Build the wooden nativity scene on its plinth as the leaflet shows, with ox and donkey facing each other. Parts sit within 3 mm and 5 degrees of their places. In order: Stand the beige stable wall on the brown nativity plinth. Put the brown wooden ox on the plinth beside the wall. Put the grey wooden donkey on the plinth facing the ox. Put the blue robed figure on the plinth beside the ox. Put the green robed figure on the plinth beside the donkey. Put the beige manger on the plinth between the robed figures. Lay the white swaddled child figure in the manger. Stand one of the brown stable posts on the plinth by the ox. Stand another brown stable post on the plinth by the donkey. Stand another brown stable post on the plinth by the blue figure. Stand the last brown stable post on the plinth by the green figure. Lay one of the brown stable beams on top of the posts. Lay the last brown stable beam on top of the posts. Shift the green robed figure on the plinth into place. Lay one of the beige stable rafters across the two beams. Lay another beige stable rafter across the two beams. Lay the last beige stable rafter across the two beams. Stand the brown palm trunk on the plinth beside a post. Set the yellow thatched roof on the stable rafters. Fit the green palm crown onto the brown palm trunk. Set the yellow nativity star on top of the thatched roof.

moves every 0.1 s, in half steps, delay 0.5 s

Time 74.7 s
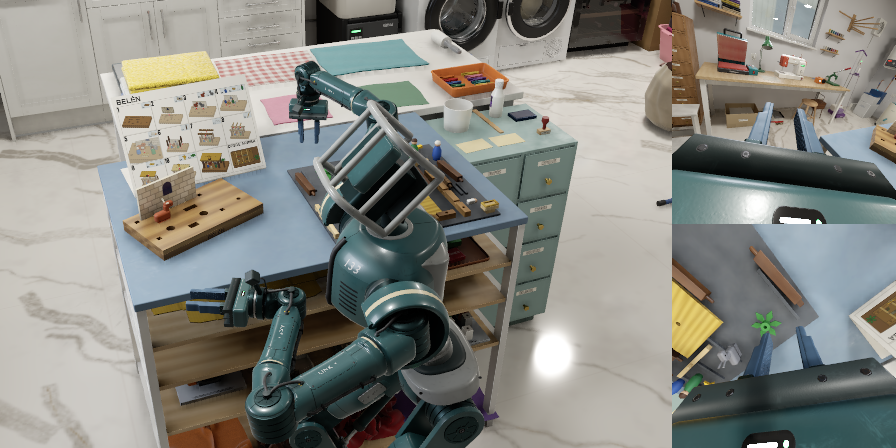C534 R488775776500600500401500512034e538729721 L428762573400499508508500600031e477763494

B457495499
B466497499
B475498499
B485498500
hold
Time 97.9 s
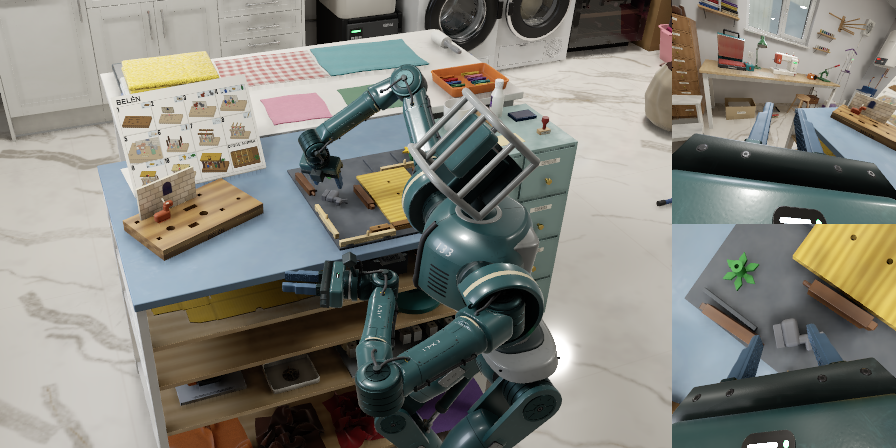C534 R496791740520586547593497465063e548704720 L471762586400499509509500600031e519763507

R479510480485436497500
R486510475485436495500
R492510473486436493500
R500510471488436491500
R508508472489436490500
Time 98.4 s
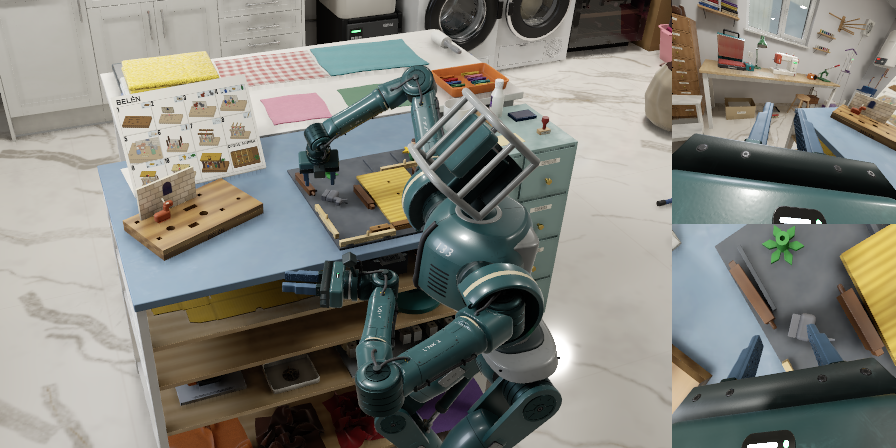C534 R488791738500591541599496510063e555707723 L471762586400499509509500600031e519763507

R516506472489436488500
R520506473491436488500
R526506478493436487500
R533504482494436485500
R536504488496436484500
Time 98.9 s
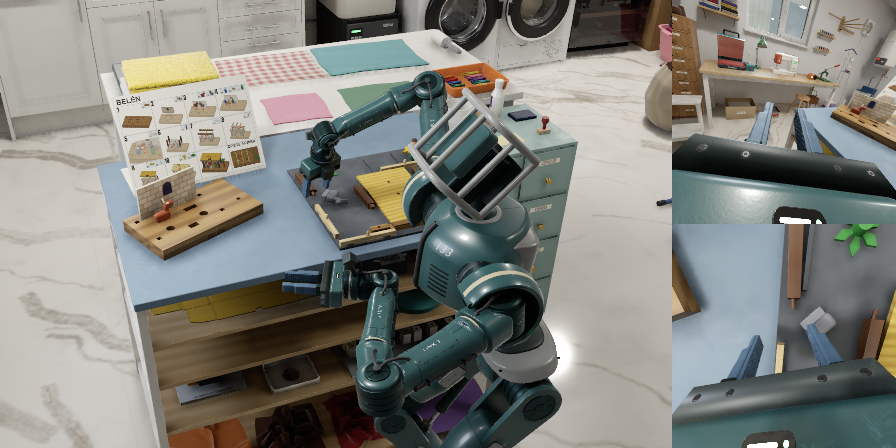C534 R486793731485596523575496566063e563713728 L471762586400499509509500600031e519763507

R539504493498436484500
R541502499500436484500
R542500505502436483500
R542500511505438485500
R539500516505438485500
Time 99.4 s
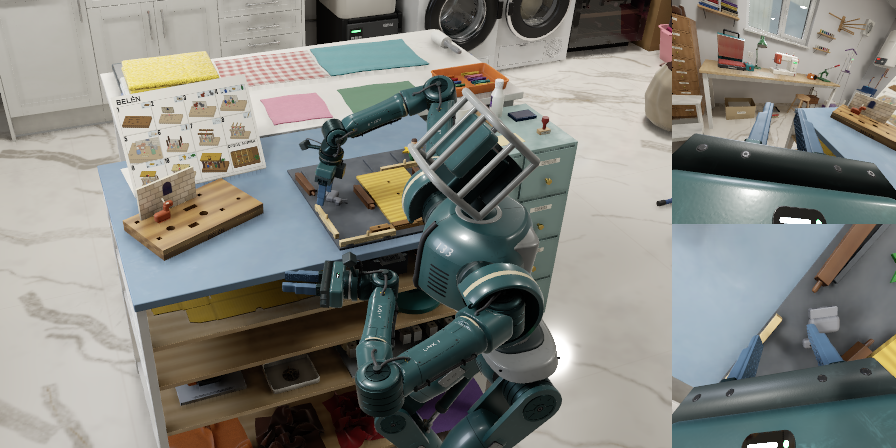C534 R494795724489599506517496598063e572717731 L471762586400499509509500600031e519763507

R534498523507436486500
R530498530509436486500
R527496535511436487500
R521496538512436489500
R513494540512436491500
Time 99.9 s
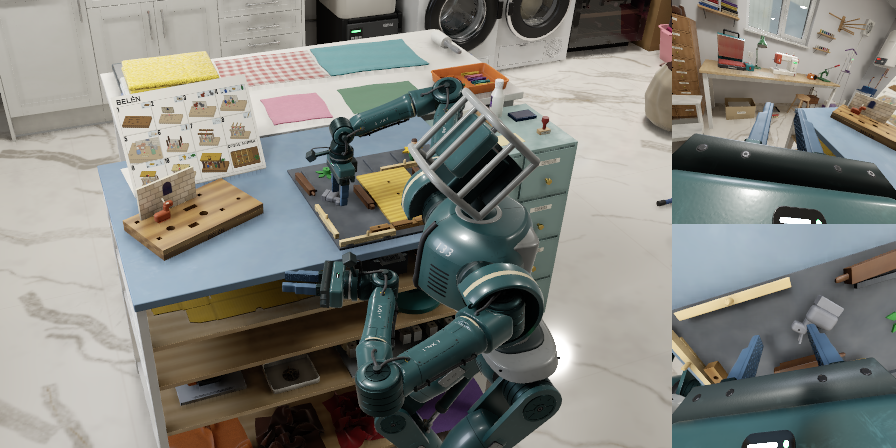C534 R504795726499600505463495593063e576718730 L471762586400499509509500600031e519763507

R508494541515436492500
R503494540515436494500
R498492535516436496500
R493490530516438498500
R486490528516438498500
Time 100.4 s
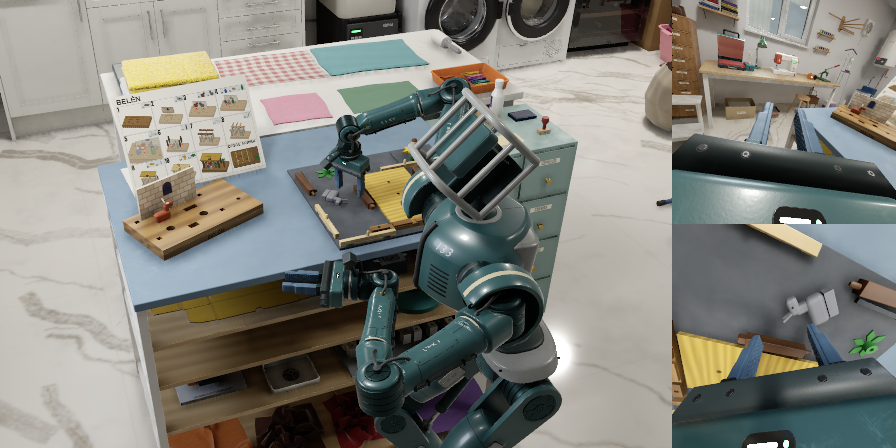C534 R511794735504599516416495554063e581718729 L471762586400499509509500600031e519763507

R481490523515436501500
R477490516515436503500
R475488508513436505500e530518497
R471488500514436507500e531522499
R471488490512436509500e530522497
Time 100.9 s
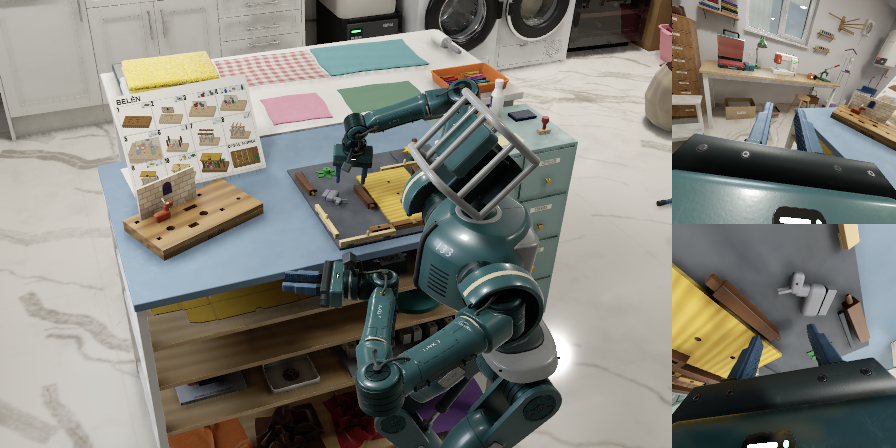C534 R510792745492595531401495489063e587718727 L471762586400499509509500600031e519763507

R472486484511438510500e530522497
R472486476511440512500e528526498
R475488471509444510500e522526499
R482490477506458507500e516524500
R489492486503472505500
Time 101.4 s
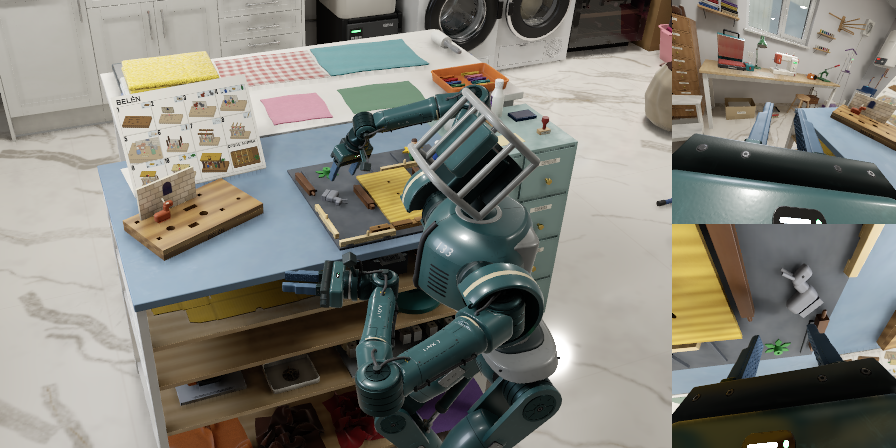C534 R503789746467589530426495433063e595723726 L471762586400499509509500600031e519763507

R494496491501486504500
hold
R500500500500500500500
hold
R500502500
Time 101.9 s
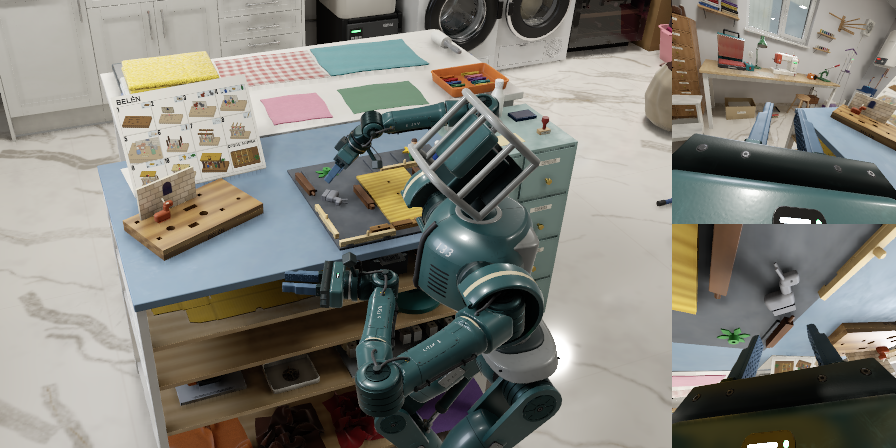C534 R498786741449584518460495408063e600728726 L471762586400500509509500600031e519764507

R502506500502500500500
R502512500
R500520500503502497500
R500524500505502497500
R500520498505500497500
R500514498
R500508500502500500500
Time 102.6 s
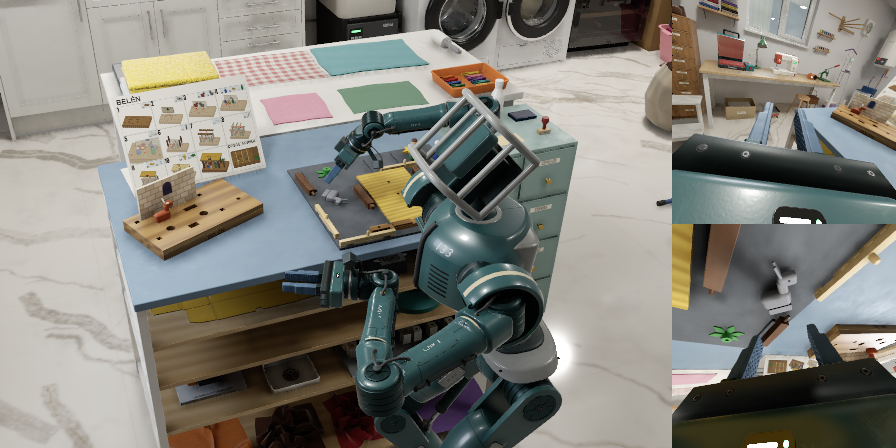C534 R497786740448584516464496407063e600729726 L471762586400499509509500600031e519763507

hold
hold
hold
R500500500
hold
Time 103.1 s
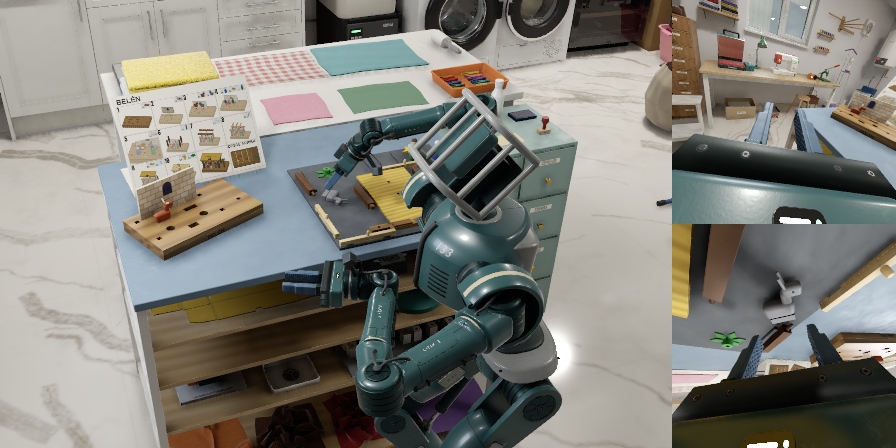C534 R497791740450584520463500407063e598728727 L471762586400499509509500600031e519763507

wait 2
R500506500
R499516502498500500500
R499526502
R500532502498500500500
R500532500
R500530500
R500526500
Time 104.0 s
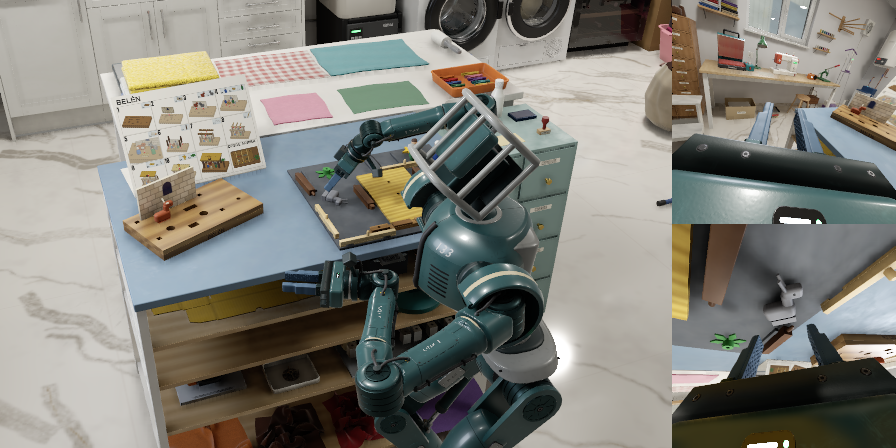C534 R497792740450584520463500407063e598728727 L471762586400499509509500600031e519763507

R500518500
R500510500
R500506500
R500504500
hold
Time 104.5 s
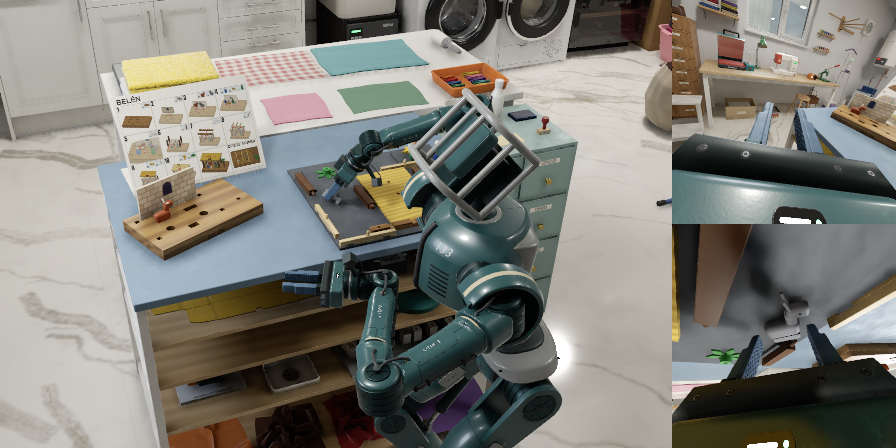C534 R497801740449584519463499407063e596730729 L471762586400499509509500600031e519763507

hold
hold
R500500500500500502460
R500500500500500502460
R500500500500500500460
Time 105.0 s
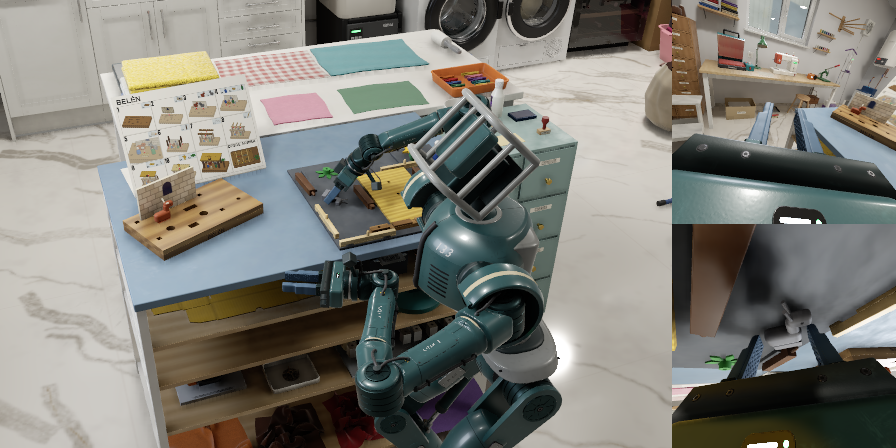C534 R497803740449584519463499407063e595730729 L471762586400499509509500600031e519763507

R500500500500500500460
R500500500500500500490
R500500500500500500490
R500500500500500500490
hold
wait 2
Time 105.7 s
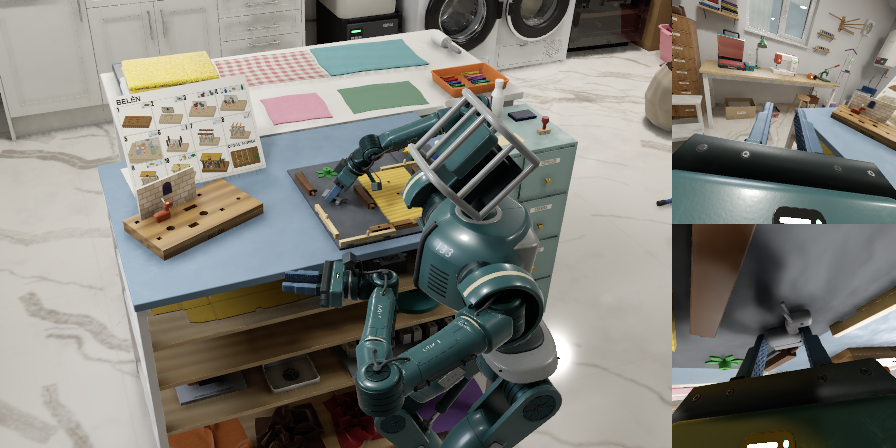C534 R497803740449584519463499407047e596730729 L471762586400499509509500600031e519763507

hold
R500490500
R500478500
R500464500e509496494
R500452500e513498493
R500442500
R500438500
R500438500
R500440500e507500494
R500440500e507522504
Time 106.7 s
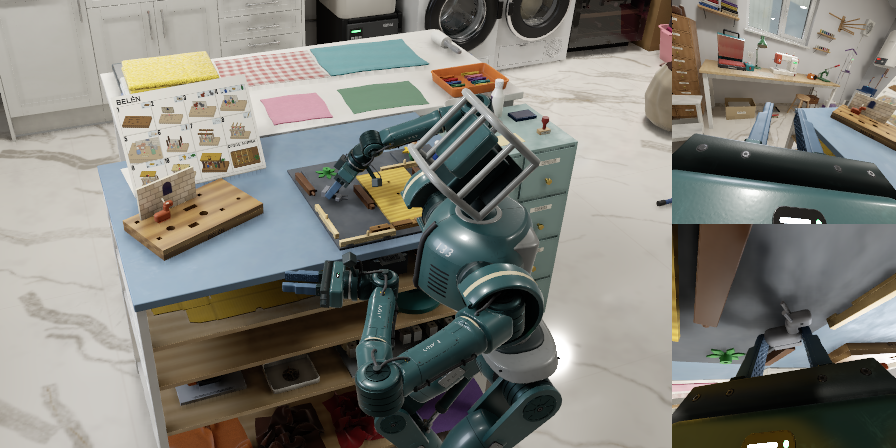C534 R497798740449584519463499407047e597729728 L471762586400499509509500600031e519763507

R502440501500500498500e502522508
R510454506497506495500e498518509
R523472511493514489500e498518509
R544504521487526480500
R564532528483538473500
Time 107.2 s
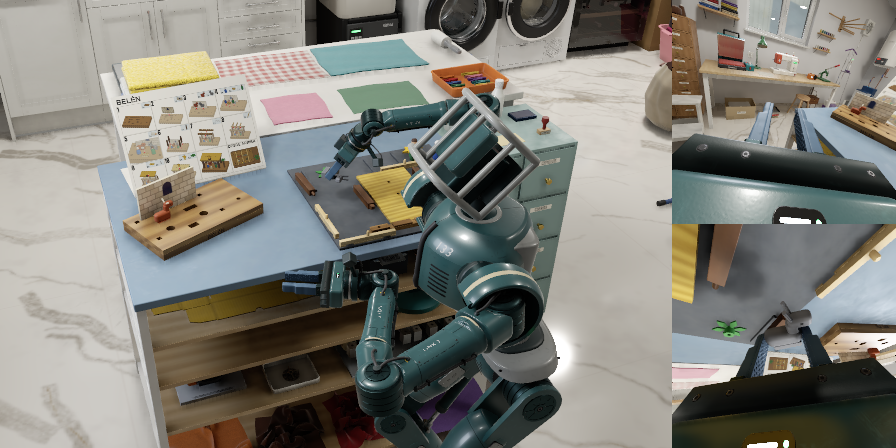C534 R497780740449584519463499407047e601730726 L471762586400500509509500600031e519763507

R576546526478544468500e500496498
R578548517473548465500e495506505
R571546506470548466500
R564540493467548471500
R552532484464550476500
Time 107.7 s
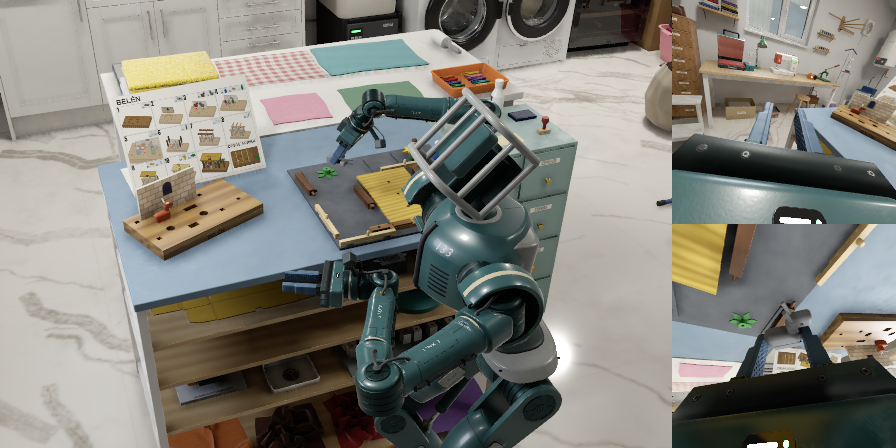C534 R504774744462590519450497413047e601730727 L471762586400499509509500600031e519763507

R542524476462550478500
R525518467459548481500
R512510464458548485500
R496504466457548490500
R482498467455548494500
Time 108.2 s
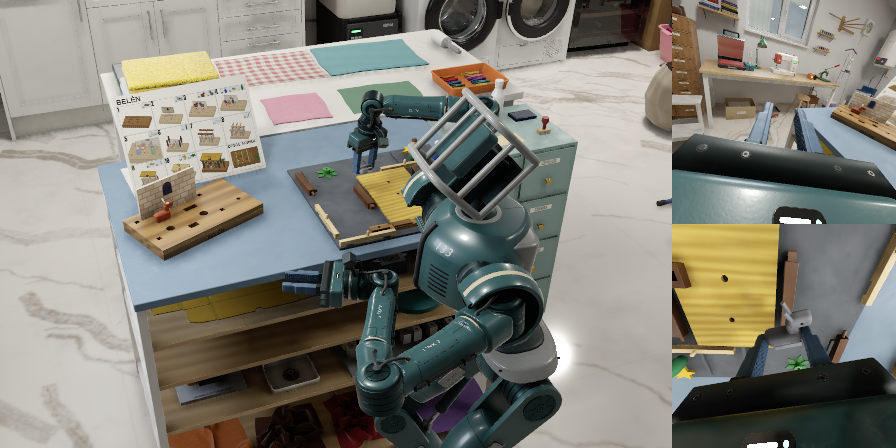C534 R524785746496600502416497445047e599729727 L471762586400500509509500600031e519763507

R467492471456548498500
R454484478455548502500
R442478489457550508500
R434474501458550512500
R429470510460546515500
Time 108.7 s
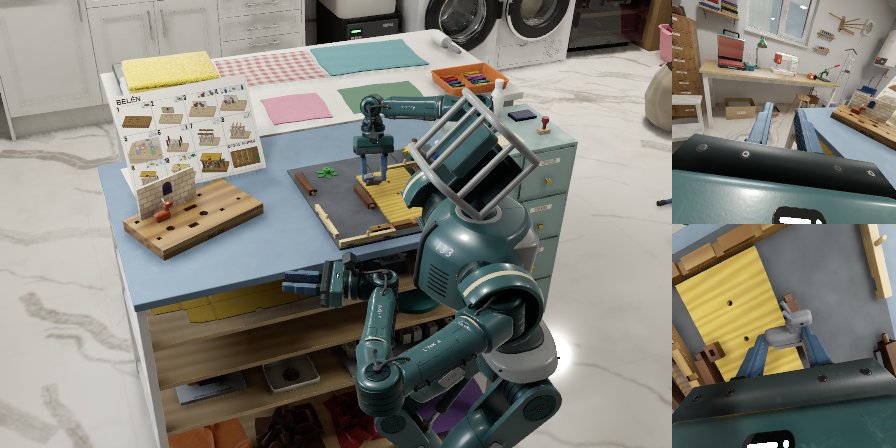C534 R528789738503594466401498486047e596729729 L471762586400499509509500600031e519763507

R428470519465542516500
R444476517474534512500
R464482512483522508500
R483490506491512504500
hold
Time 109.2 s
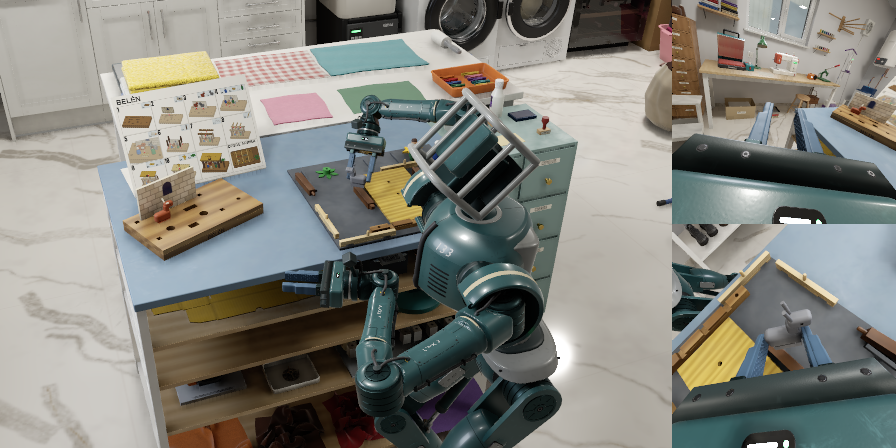C534 R513783734472569433407499538047e592737733 L471762586400499509509500600031e519763507

hold
R500510500502500501500
R500524500
R500540500
R500554500
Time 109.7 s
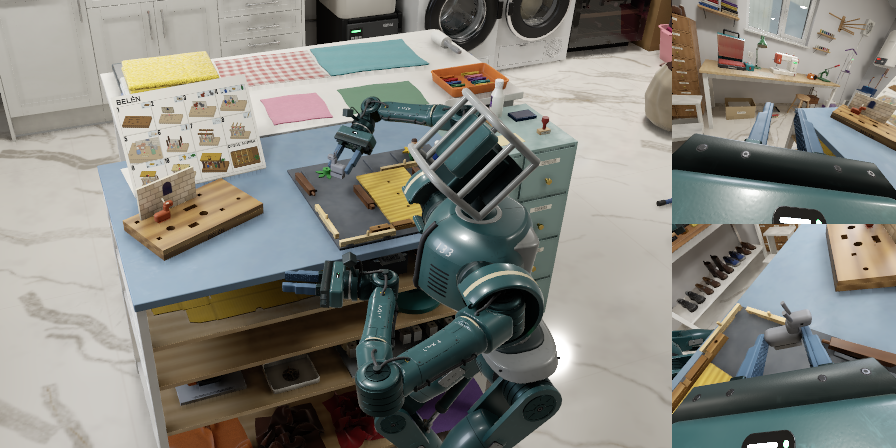C534 R502778737452553430418501557047e591740734 L471762586400499509509500600031e519763507

R500556500
R500552500
R500542500
R500534500
R500524502
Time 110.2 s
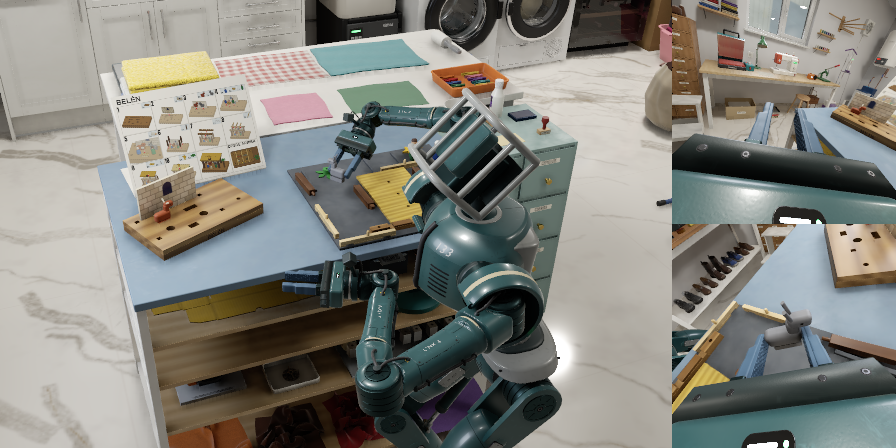C534 R502785737451553431418500558047e590742735 L471762586400499509509500600031e519763507

R500514500
R500506500
hold
R500500500500498502500
hold
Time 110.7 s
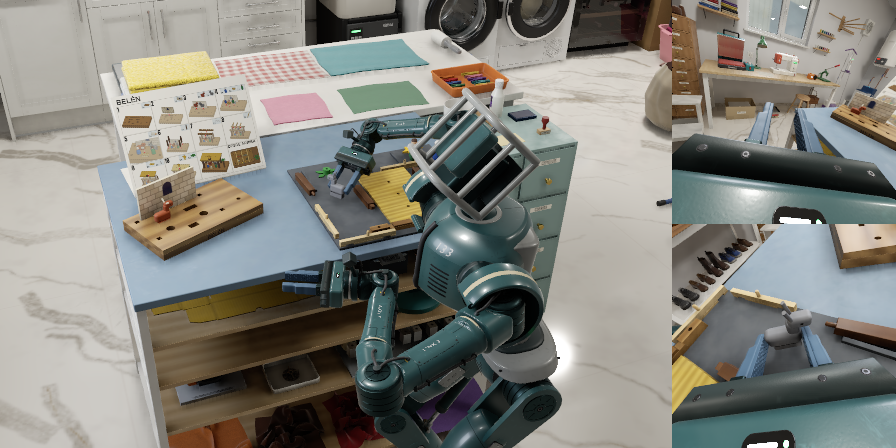C534 R502796737451553431418500558047e589744736 L471762586400499509509500600031e519763507

R500500500500500500500
hold
R500502500
hold
R500504500
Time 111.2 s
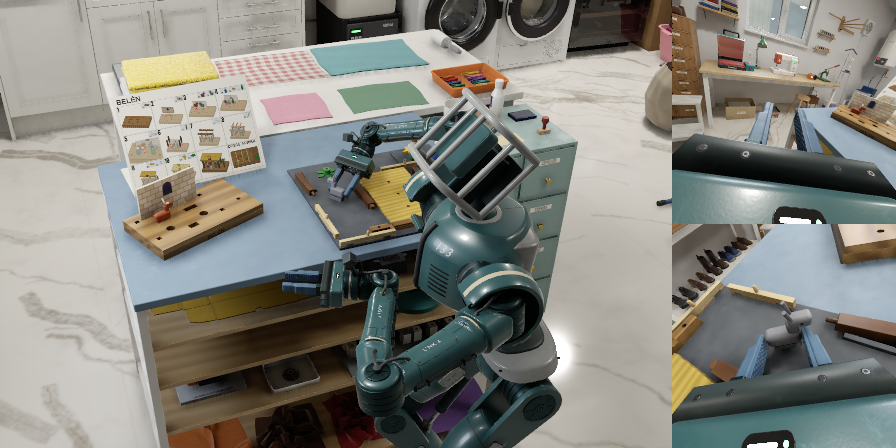C534 R502798737451553431418499557047e588745736 L471762586400499509509500600031e519763507

R500504500
R500506500500502498500
R500506500
R500500500500500500500
hold
hold
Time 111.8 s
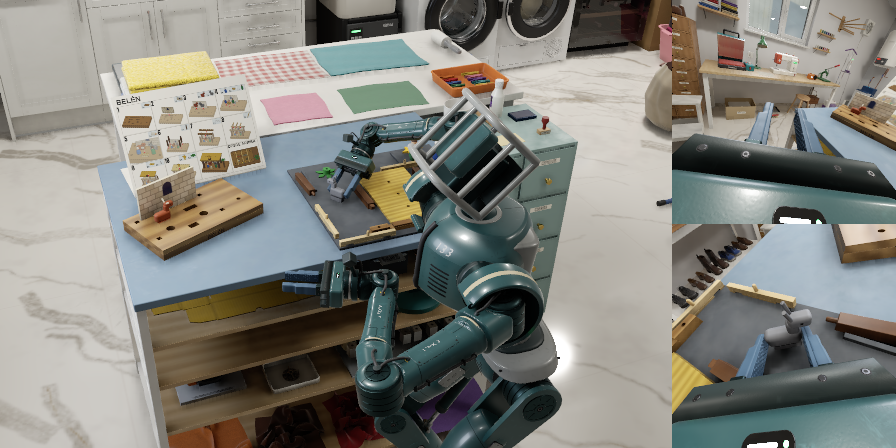C534 R502799737451553431418499557047e588745736 L471762586400499509509500600031e519763507

hold
hold
hold
R500500500500500500514
hold
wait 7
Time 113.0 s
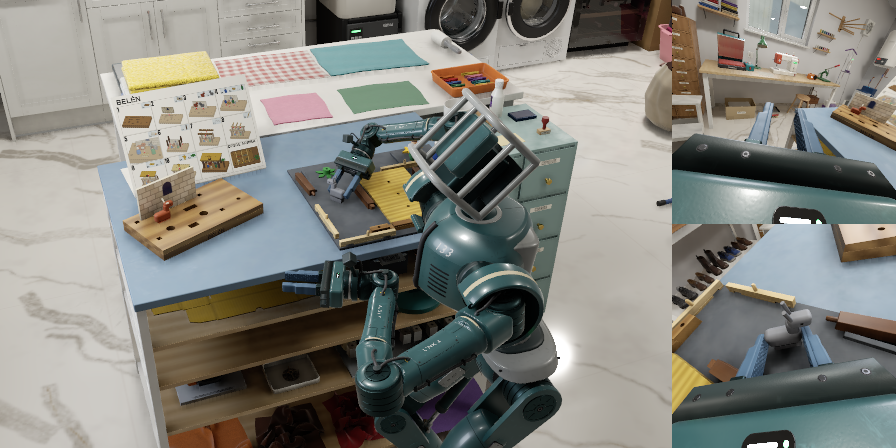C534 R502799737451553431418500558048e588745736 L471762586400499509509500600031e519763507

R505496505
R509490512
R515484519
R518482525
R515484521
R509488514
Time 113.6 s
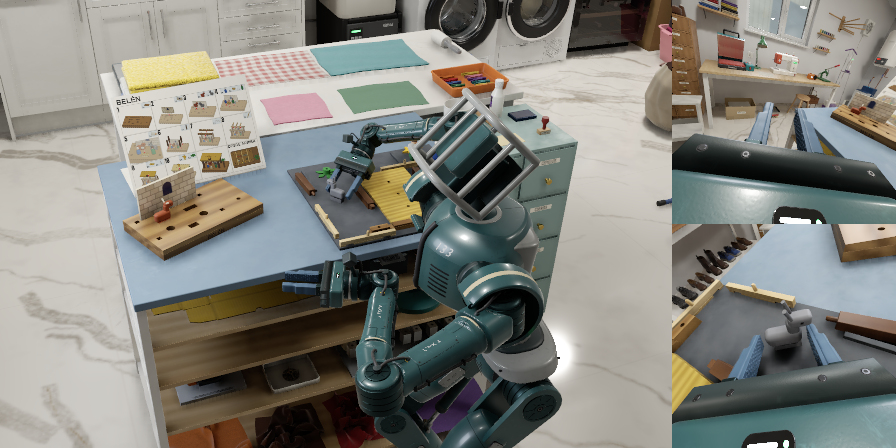C534 R502799737451553431418500558061e588745736 L471762586400499509509500600031e519763507

R506494507
hold
hold
hold
R500492500
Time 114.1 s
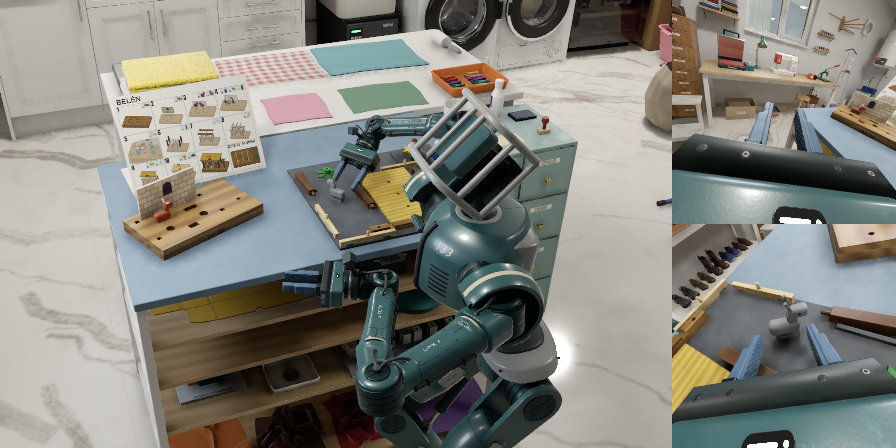C534 R506795742451553431418500558061e589744736 L471762586400499509509500600031e519763507

R500482500
R500470500
R500460500
R500452500
R500450500500500500473
R500448500
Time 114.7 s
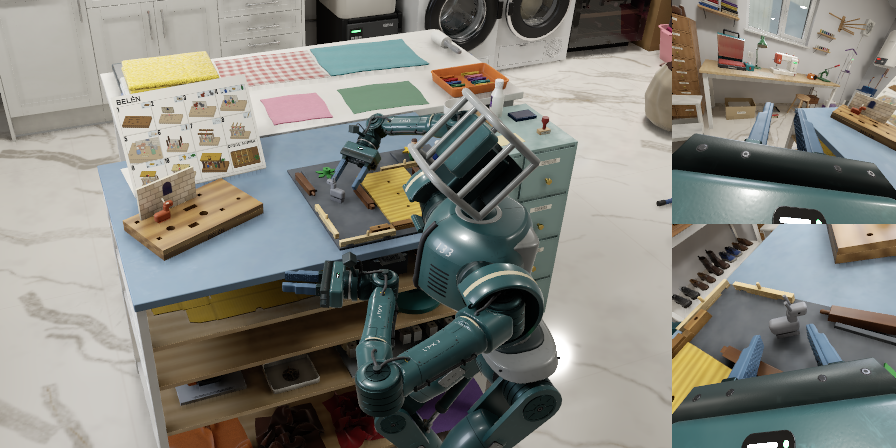C534 R506794743451553431418500558061e589744735 L471762586400499509509500600031e519763507

R498450500500502498500
R489462507503510495500
R476476512508518492500
R461494519515532486500
R453510525518544479500
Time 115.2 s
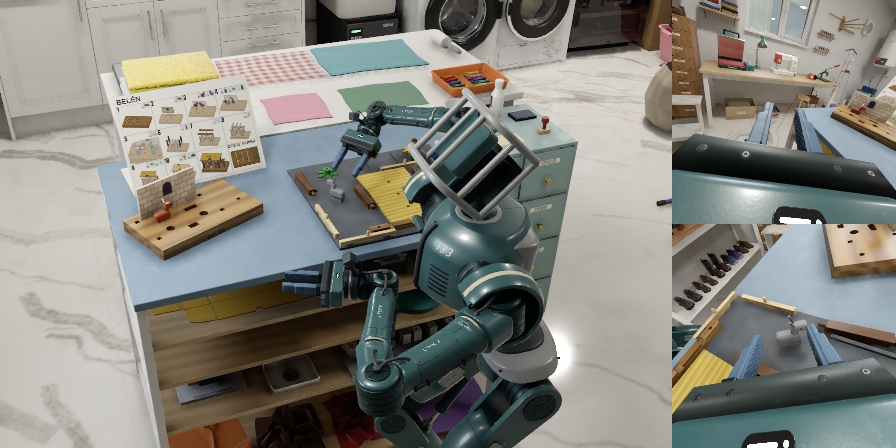C534 R506781743451553431418500558056e591740734 L471762586400499509509500600031e519763507

R453516529521550475500
R460518532520554473500
R474516529518554469500
R488512521513554468500
R499508513511554467500
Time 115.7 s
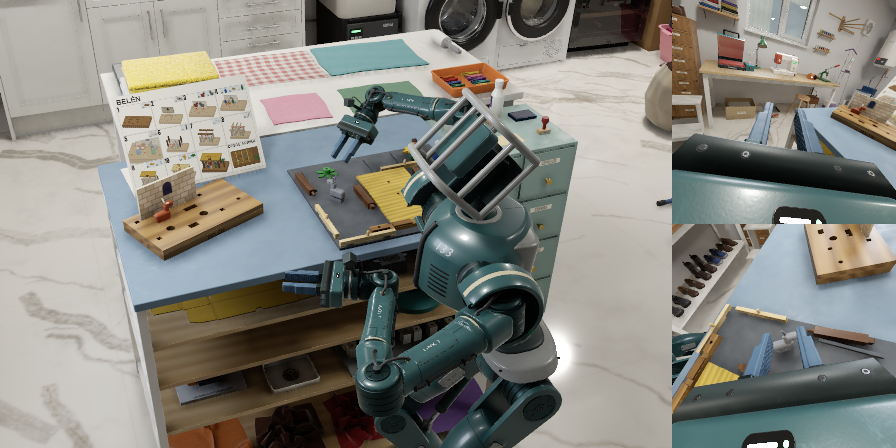C534 R500775746445563446431501572034e591732732 L471762586400499509509500600031e519763507

R508504506508554465500
R517502494504554466500e447422451
R523498482500556465500e459444458
R528492471494556466500e470462468
R529488458492554467500e479474478
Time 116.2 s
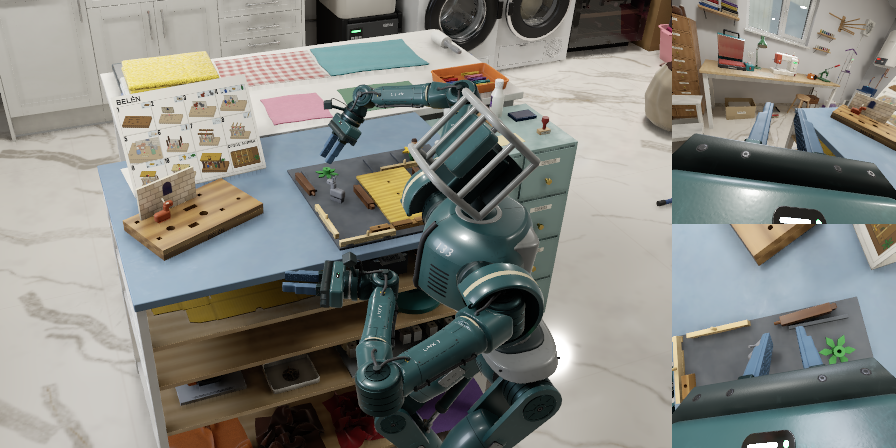C534 R492779753448583481469502595034e585716727 L471762586400499509509500600031e519763507

R529486448490552467500e487486487
R526486445487548472500e491498498
R519488457489536478500e497504505
R512490471492524485500e500506508
R507496484496512493500e501506506
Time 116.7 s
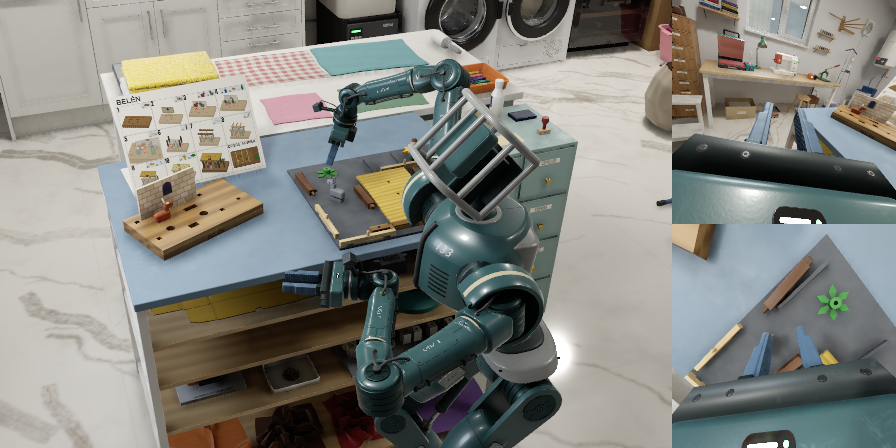C534 R498778749478597504526501597034e573697714 L471762586400499509509500600031e519763507

hold
hold
hold
R500506498
R499512496500502500500e505512513
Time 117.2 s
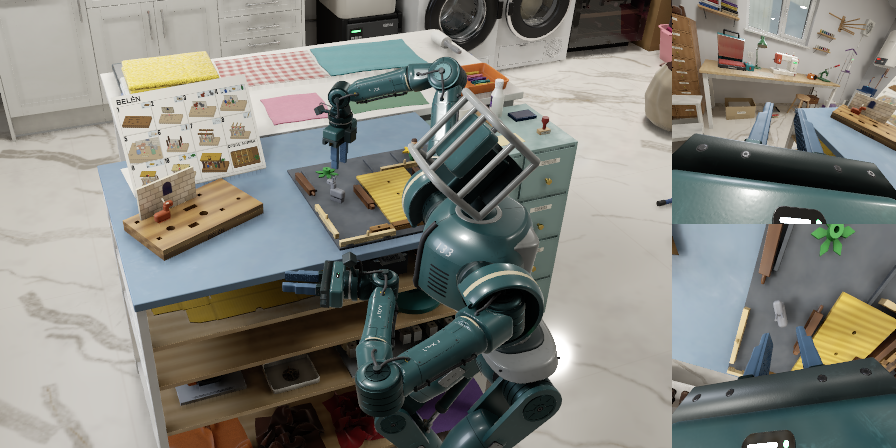C534 R503775738499600501556500583034e572697714 L471762586400499509509500600031e519763507

R501520496e509522522
R501526494e510526524
R499522494e509522521
R499516496e506518515
hold
hold
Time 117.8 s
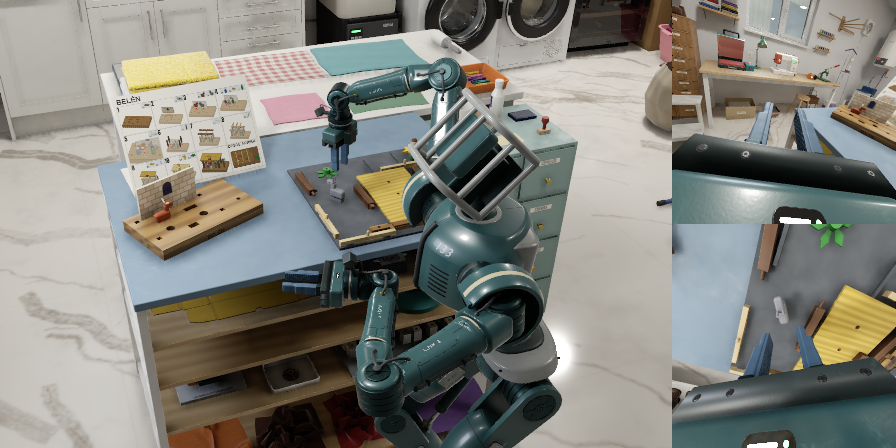C534 R503777737500600500558500582034e573700717 L471762586400499509509500600031e519763507

hold
hold
hold
hold
hold
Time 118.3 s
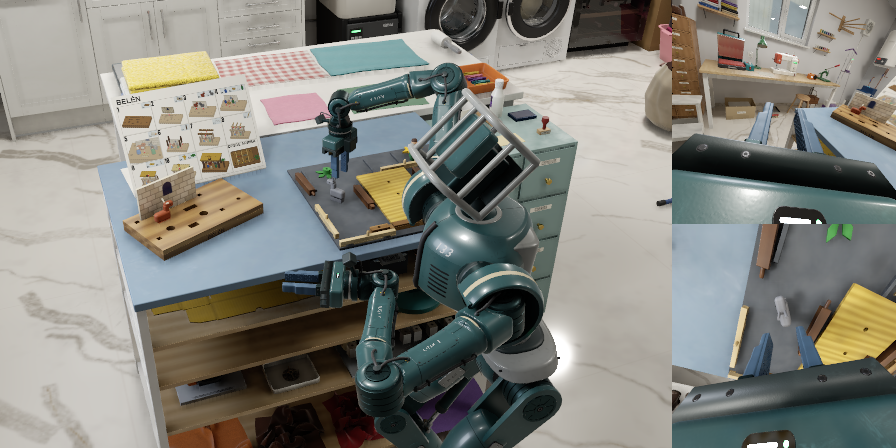C534 R503781736500600500558500582034e574704721 L471762586400500509509500600031e519764507

hold
R498510500
R499520502e502518516
R499534502499498502500e504532526
R497546503e497528523
R497550503500498500500e490518517
R497546503
R498536500
R500526500
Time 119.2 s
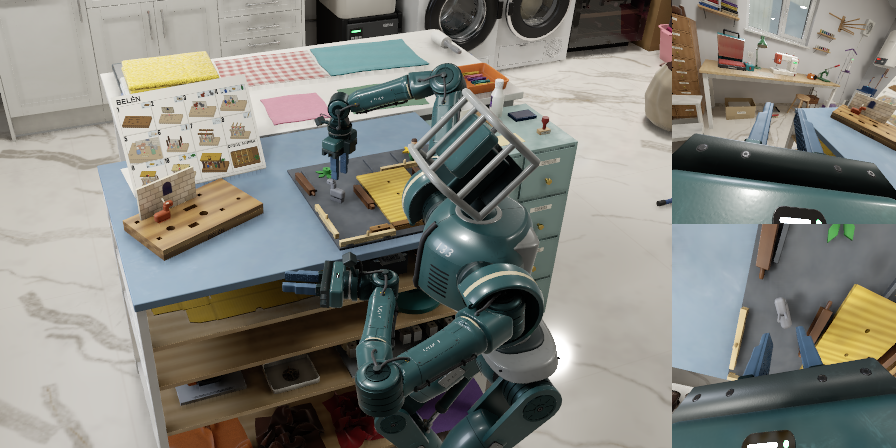C534 R503783736500600500558500581034e574705722 L471762586400499509509500600031e519763507

R500518500
R500510500
R500504500
hold
hold
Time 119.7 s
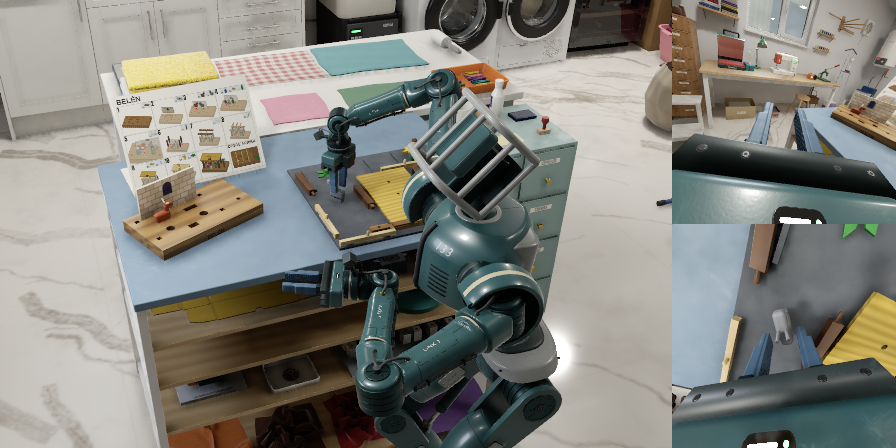C534 R502796736500600499557501582034e571711727 L471762586400499509509500600031e519763507

R500500500500500500466
hold
hold
hold
hold
hold
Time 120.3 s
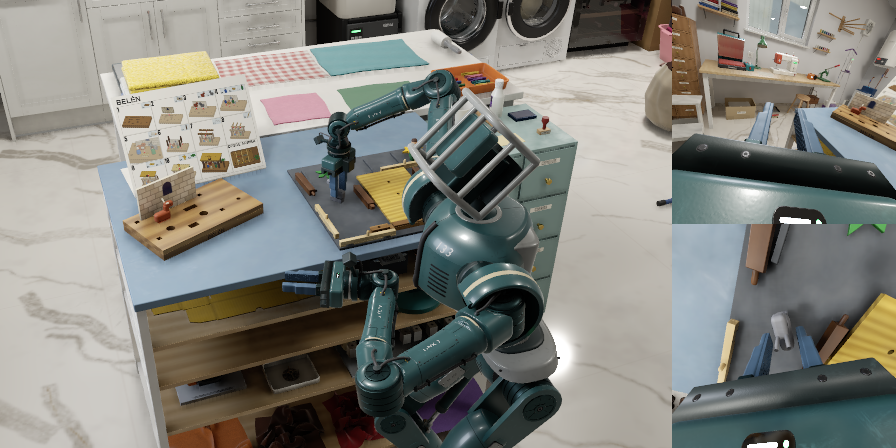C534 R502798736500600499557501582034e571711727 L471762586400499509509500600031e519763507

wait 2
R500490500
R500480500500498500500
R492466500500492500500
R482456502500482500500
R466456504500466500500
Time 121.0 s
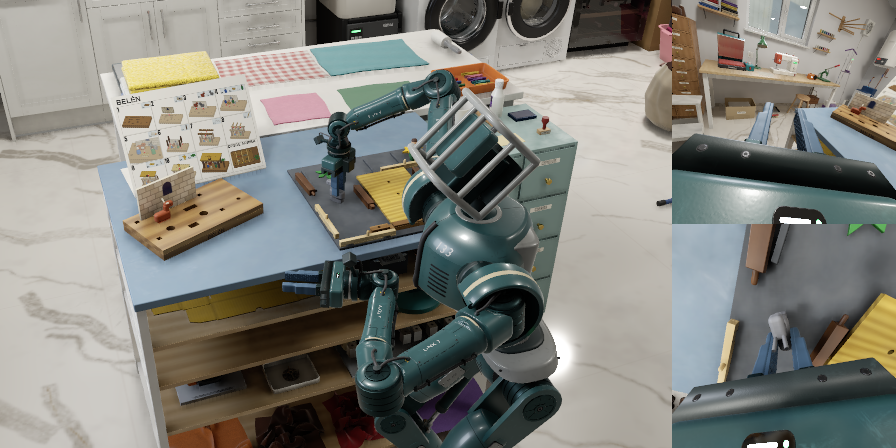C534 R502798736500600500557501582019e571711727 L471762586400499509509500600031e519763507

R452460505500452500500
R442462507502442500500
R436462507502436500500
R434462507500434500500
R436464507500434500500
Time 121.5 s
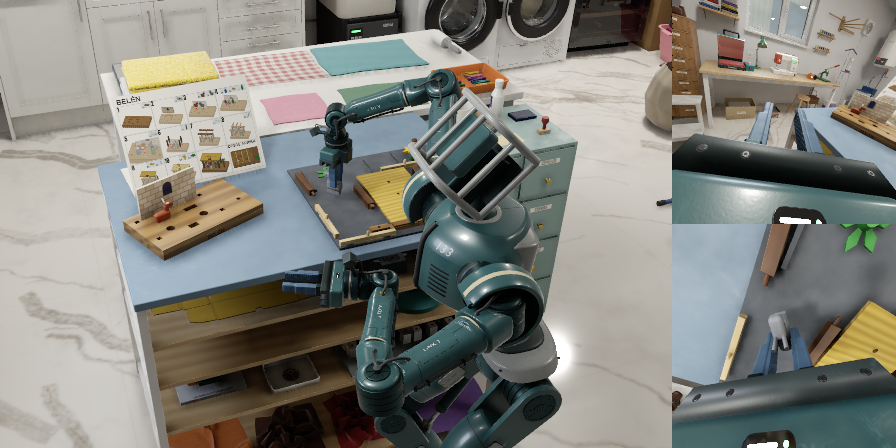C534 R498788737499600499544501590019e570711727 L471762586400499509509500600031e519763507

R436464507500436500500
R436464507500436500500
R438466506500438502500
R442468505500442502500
R456474504500456502500
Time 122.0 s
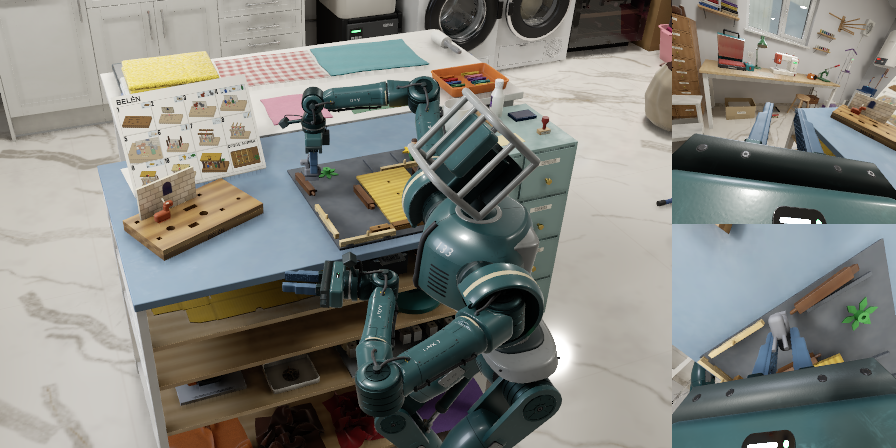C534 R481778739500600500486500599019e556719732 L471762586400500509509500600031e519763507

R471482500500470502500
R486490501500484502500
hold
hold
hold
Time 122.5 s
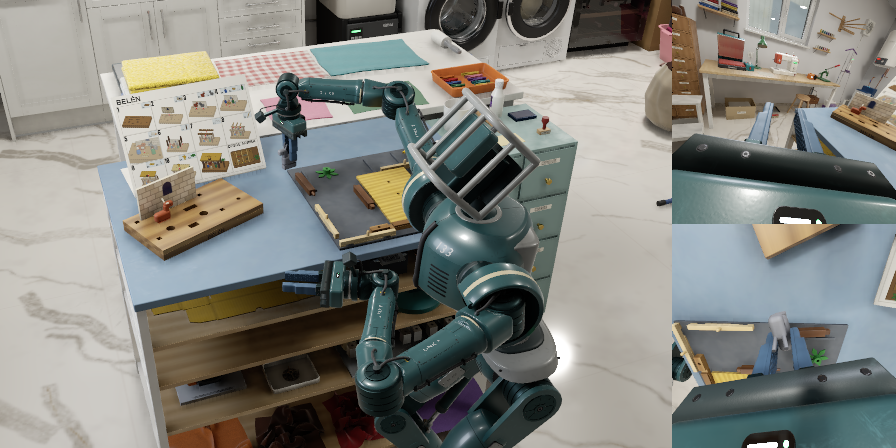C534 R467770740500600499439501580019e542720730 L471762586400500509509500600031e519763507

B503500500
B511501500
B523503500
B535505499
B546506499
B554506499
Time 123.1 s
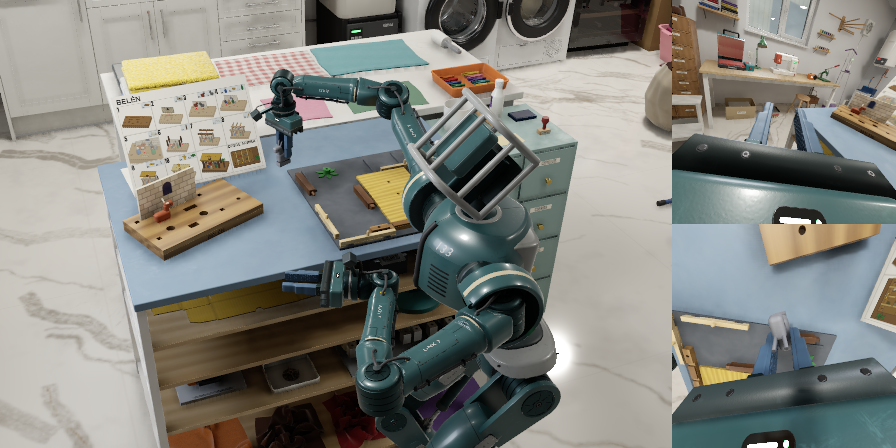C534 R464768740499600500432500573019e538719728 L471762586400499509509500600031e519763507

B559507500
B562507500
B563508499
B562507499
B558507499
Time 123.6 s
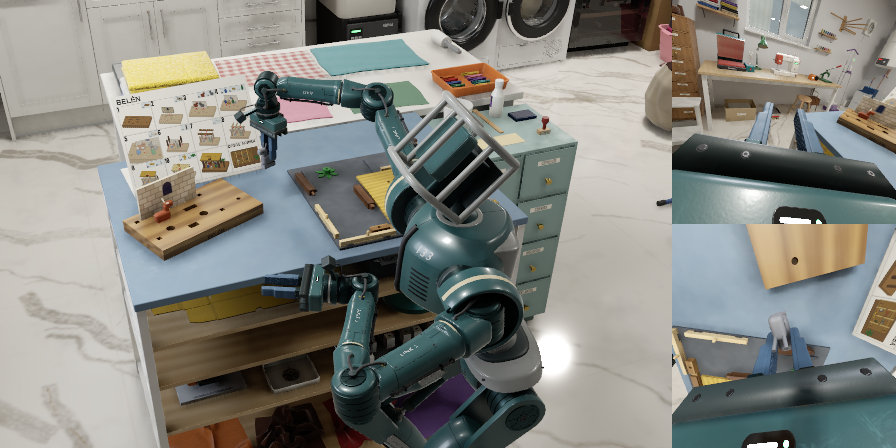C534 R448768736499600500432500573019e519719722 L455762581400499509509500600031e499763501

B551506499
B542505500
B532504500
B520503500
B508501500
